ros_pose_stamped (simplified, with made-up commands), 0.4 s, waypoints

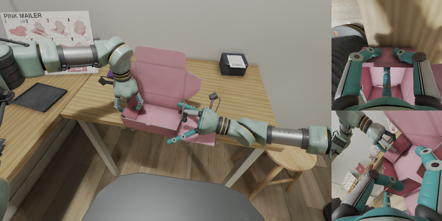R 481 33 897, 22 98 -3, 16 -6 -99, 122, tips 0 29 103, 67 36 146, -88 51 136. L 534 220 848, 0 0 -100, 91 41 0, 31, tips 0 24 146, 20 -12 147, -20 -11 147. Base. Head 8 48. Camera 102 11 1338, 66 9 -75, 14 -99 0
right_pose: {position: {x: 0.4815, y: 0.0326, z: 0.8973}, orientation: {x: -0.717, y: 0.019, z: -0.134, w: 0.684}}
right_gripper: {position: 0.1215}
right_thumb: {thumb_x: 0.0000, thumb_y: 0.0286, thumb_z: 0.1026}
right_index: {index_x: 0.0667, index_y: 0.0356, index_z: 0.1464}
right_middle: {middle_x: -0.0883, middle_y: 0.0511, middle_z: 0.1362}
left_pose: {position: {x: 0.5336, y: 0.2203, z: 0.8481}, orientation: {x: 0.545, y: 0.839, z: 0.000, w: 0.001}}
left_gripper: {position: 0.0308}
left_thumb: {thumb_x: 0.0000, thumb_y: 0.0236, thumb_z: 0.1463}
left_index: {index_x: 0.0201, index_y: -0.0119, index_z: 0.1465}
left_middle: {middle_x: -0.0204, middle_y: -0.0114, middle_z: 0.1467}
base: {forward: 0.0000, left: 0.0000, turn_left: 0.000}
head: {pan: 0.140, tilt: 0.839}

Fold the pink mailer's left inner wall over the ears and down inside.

right_pose: {position: {x: 0.4827, y: 0.0319, z: 0.8922}, orientation: {x: -0.717, y: 0.029, z: -0.125, w: 0.685}}
right_gripper: {position: 0.1112}
right_thumb: {thumb_x: 0.0000, thumb_y: 0.0285, thumb_z: 0.1022}
right_index: {index_x: 0.0575, index_y: 0.0429, index_z: 0.1456}
right_middle: {middle_x: -0.0782, middle_y: 0.0452, middle_z: 0.1429}
left_pose: {position: {x: 0.5340, y: 0.2202, z: 0.8468}, orientation: {x: 0.543, y: 0.839, z: 0.001, w: 0.000}}
left_gripper: {position: 0.0162}
left_thumb: {thumb_x: 0.0000, thumb_y: 0.0234, thumb_z: 0.1462}
left_index: {index_x: 0.0148, index_y: -0.0148, index_z: 0.1456}
left_middle: {middle_x: -0.0158, middle_y: -0.0080, middle_z: 0.1453}
base: {forward: 0.0001, left: 0.0000, turn_left: 0.000}
